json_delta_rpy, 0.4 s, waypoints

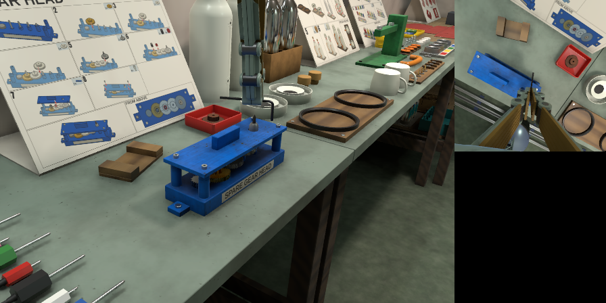R 835 200 128, -7 -3 -100, 40 -92 0, 3. Base. Camera 464 774 331, 53 -73 -42, -80 -60 4

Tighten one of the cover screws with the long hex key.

{"arm": {"position": {"x": -2.7, "y": -2.0, "z": 0.1}, "rotation": {"roll": 0.6, "pitch": -0.7, "yaw": 0.0}, "grip": 0.00}}
